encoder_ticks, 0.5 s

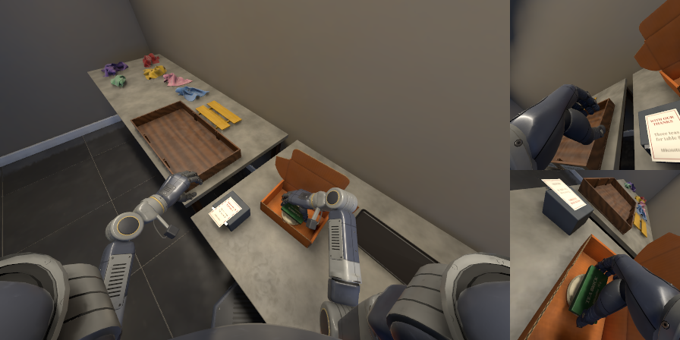R joints -36 1 45 102 30 -82 -56, 412 -161 867, -1 -1 -100, 67 74 -1, 96, tips 15 -11 123, 21 100 126, 4 99 125, -12 99 122, -27 94 108. L joints -45 -27 58 119 68 -44 -47, 437 213 1004, 51 -24 -83, -74 37 -56, 30, tips 15 -24 125, 21 -69 125, 4 -69 125, -13 -70 122, -28 -72 109. Torso joints 671. Base. Head 0 52. Camera 107 0 1526, 62 0 -78, 0 -100 0
1644,2055,2561,3210,2388,1114,1410,96,15,-11,123,21,100,126,4,99,125,-12,99,122,-27,94,108,1540,1746,2712,3398,2823,1542,1510,30,15,-24,125,21,-69,125,4,-69,125,-13,-70,122,-28,-72,109,671,0,0,2048,2048,2634

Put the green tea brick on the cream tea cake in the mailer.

1648,2041,2556,3143,2404,1183,1371,81,15,10,127,21,90,128,3,91,126,-12,95,122,-28,96,106,1540,1747,2713,3397,2822,1542,1510,31,15,-24,125,21,-70,125,4,-69,125,-13,-71,122,-28,-72,109,671,0,0,2048,2048,2634
